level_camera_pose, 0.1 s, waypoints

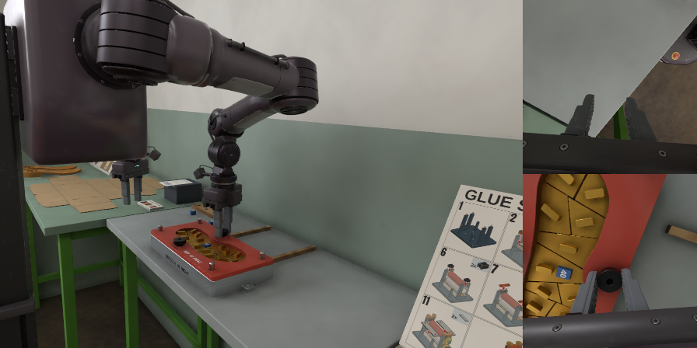R -92 338 951, 0 100 0, 51 0 86, 28. L -390 307 1127, 1 100 0, -38 1 -92, 38. Base. Camera 399, 1 19 98, 100 -3 0
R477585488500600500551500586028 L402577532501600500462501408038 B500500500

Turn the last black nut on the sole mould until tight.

R477584488500600500563500578000
